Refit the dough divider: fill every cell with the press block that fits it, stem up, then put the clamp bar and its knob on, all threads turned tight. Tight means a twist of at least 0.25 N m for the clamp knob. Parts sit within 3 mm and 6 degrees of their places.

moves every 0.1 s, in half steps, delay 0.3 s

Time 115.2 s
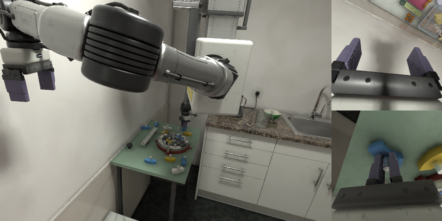C521 R552681623500600500547500412013e556557600 L419540367500600500497500400094e486506321

R500498500e521502498
R500486500e511486503
R498466496500502500500e493460513
R489438488500510500500e469426523
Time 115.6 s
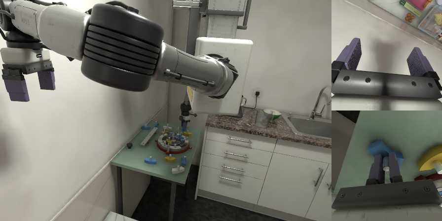C521 R552681623500600500547500412013e560557599 L419540367500600500497500400094e486506321

R479418473500520500500
R468414454500532500500
R458424434497542499500
R453438421497548499500
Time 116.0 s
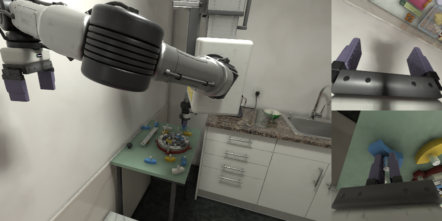C521 R551675621500600500544501410013e559549602 L420540367500600500497500400094e486506321

R449452414499552498500
R448468412499554498500e440470494
R445480411498556501500e471486497
R448494412498556501500e496506502
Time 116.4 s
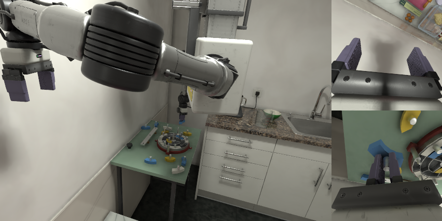C521 R543658609500600500518500402013e542530605 L419540367500600500497500400094e486506321

R447508415500554500500e524528503 Le498502501
R459522431500544500500e572552502
R471528450500534500500e627576500
R480534463500528500500e645594486
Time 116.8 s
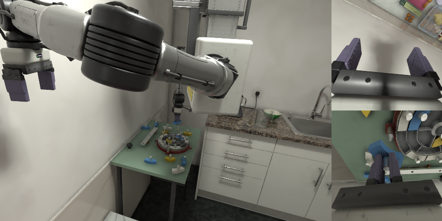C521 R532654591500600500478500403013e533527604 L419540367500600500497500400094e486506321

R483542468498522501500e611600474
R483550473498514501500e568592470
R490542485500508500500e535566477
R496530493
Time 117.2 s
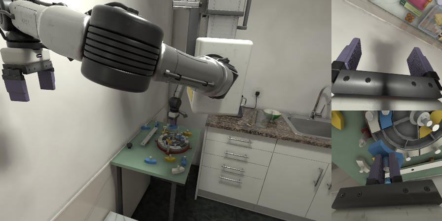C521 R525659579501600501452501412013e555541604 L420540367500600500497500400094e486506321

R500514500
hold
hold
R500512500
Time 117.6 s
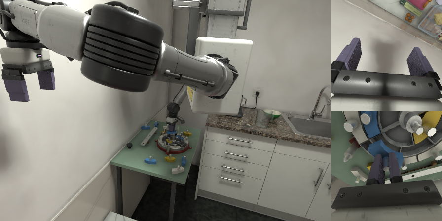C521 R523668575500600500446500416013e565556599 L419540367500600500497500400094e486506321

R500526500498498501500
R502536499
R500534500
R500528500
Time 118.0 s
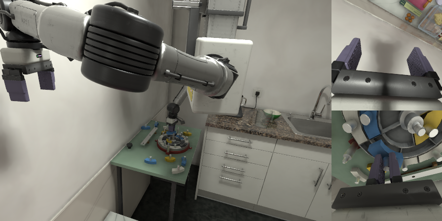C521 R523669575500600500446500416013e566557598 L419540367500600500497500400094e486506321

R500518500
hold
hold
hold
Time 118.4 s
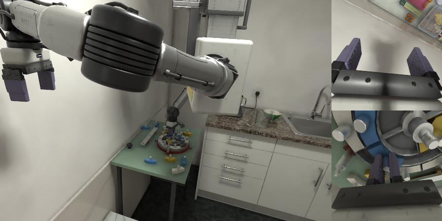C521 R523676575500600499447499415013e567564595 L419540367500600500497500400094e486506321

R500500500500500500510
R500500500500500500509
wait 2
R498498501
R496484502
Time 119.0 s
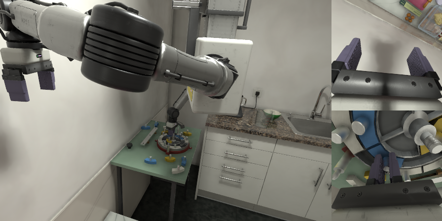C521 R523677575500600499447500415013e568565594 L419540367500600500497500400094e486506321

R490468507503502501500
R462460530506508508500
R429460550509516513512
R404470566511520517500
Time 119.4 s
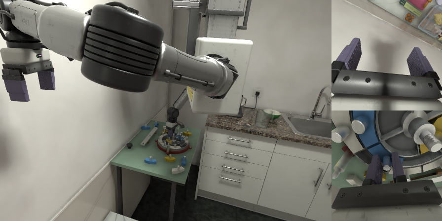C521 R522676575500600499447499415022e567564595 L419540367500600500497500400094e486506321

R394480573514522517500
R391490577515522519500
R391494577517524518500
R397498574516522517500
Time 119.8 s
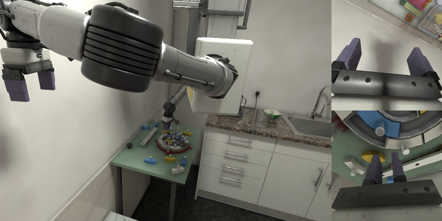C521 R510668585492600506439500421024e564560598 L419540367500600500497500400094e486506321

R403502568515520515500
R421502556513516511500
R437502543512514509500
R457504530510510506500
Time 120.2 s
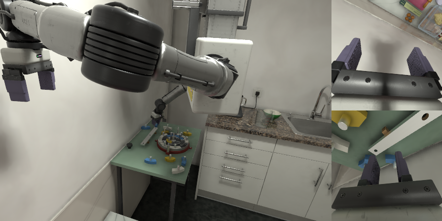C521 R487666601482597519427500432034e559570594 L419540367500600500497500400094e486506321

R475504518506506503500
R489502508
hold
hold
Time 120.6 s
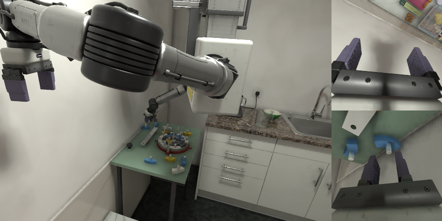C521 R474667611478593529420500440034e552579590 L419540367500600500497500400094e486506321

hold
hold
hold
R496520505
R492538511
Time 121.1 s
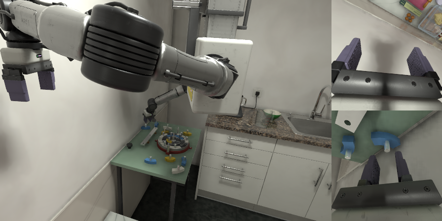C521 R472667612478593530420500441034e550580589 L419540367500600500497500400094e486506321

R487554514
R484554517501500502466
R490544515
R494526510
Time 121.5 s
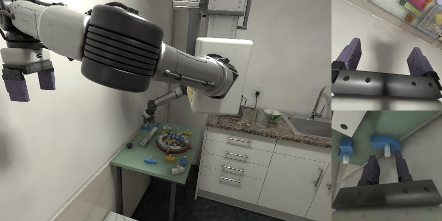C521 R471672613478593530420500441034e549583587 L419540367500600500497500400094e486506321

R498512505
hold
hold
hold
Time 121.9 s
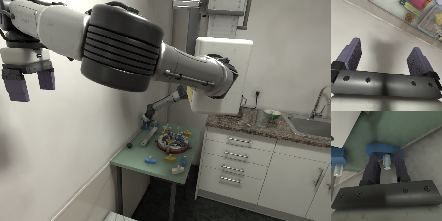C521 R469680616477593530420500441030e543589582 L419540367500600500497500400094e486506321

hold
hold
R500484500
R504466495500502500500
R515444478500510500500
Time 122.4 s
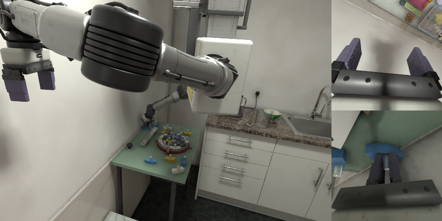C521 R469681616477593530420500441013e542590582 L419540367500600500497500400094e486506321

R530434454500518500500e551458532
R546436430499528498500
R556444413499534498500
R562456403500538500500
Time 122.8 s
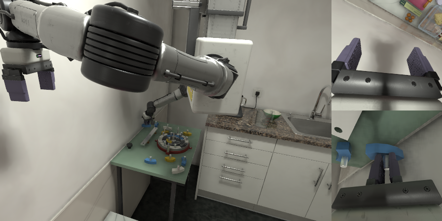C521 R471672613479593531417500444013e547586585 L419540367500600500497500400094e486506321

R563466402500538500500
R565472401500540500500
R564476400500540500500
R565482397500540500500e543534461
